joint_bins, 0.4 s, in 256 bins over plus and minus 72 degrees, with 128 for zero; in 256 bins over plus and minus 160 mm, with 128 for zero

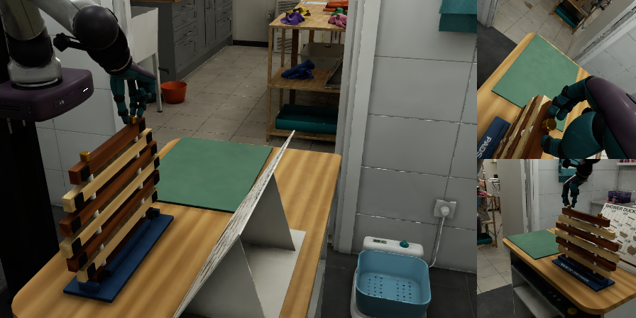R joints 55 47 29 63 11 93 -120, 499 -255 305, 0 0 -100, 2 100 0, 29, tips 15 25 124, 23 69 126, 7 69 125, -10 41 66, -21 39 59. Torso joints 752. Base. Camera 1011 -1160 689, -26 86 -44, 96 28 0

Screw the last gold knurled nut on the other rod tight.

128 129 128 128 128 127 128 76 128 128 128 128 128 128 128 128 128 128 128 128 128 128 128 128 128 128 128
